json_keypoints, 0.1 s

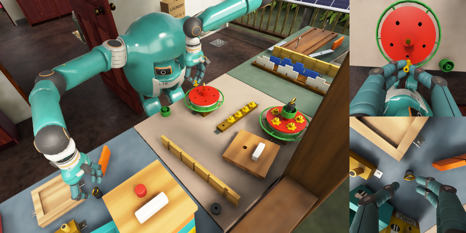R 585 -489 72, 3 0 -100, -76 65 -2, 34, tips 0 -26 145, 12 25 146, -12 25 146. L 339 38 124, -1 0 -100, 19 -98 -1, 2, tips 0 10 145, 12 -10 146, -12 -9 147. Base. Camera 996 -331 654, -67 25 -70, 44 89 -10
{"right": {"points": [581.3, -489.4, 191.6, 605.2, -506.7, 72.2, 564.0, -471.8, 71.1], "thumb": [0.0, -26.1, 145.5], "index": [11.5, 25.1, 146.3], "middle": [-11.5, 24.9, 146.4]}, "left": {"points": [339.3, 37.0, 244.0, 340.8, 26.6, 124.0, 336.5, 48.6, 124.1], "thumb": [0.0, 10.0, 145.4], "index": [11.5, -9.8, 146.2], "middle": [-11.5, -9.2, 146.6]}, "base": [0.0, 0.0, 0.000]}

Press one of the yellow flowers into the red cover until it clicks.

{"right": {"points": [581.3, -489.5, 191.5, 605.3, -506.8, 72.0, 563.9, -471.8, 71.0], "thumb": [0.0, -26.1, 145.6], "index": [11.5, 25.4, 146.4], "middle": [-11.5, 25.2, 146.4]}, "left": {"points": [343.7, 37.5, 240.0, 343.7, 28.6, 119.9, 340.4, 48.3, 120.2], "thumb": [0.0, 2.3, 142.3], "index": [11.5, -4.4, 144.3], "middle": [-11.5, -1.6, 143.8]}, "base": [0.0, -0.1, 0.000]}
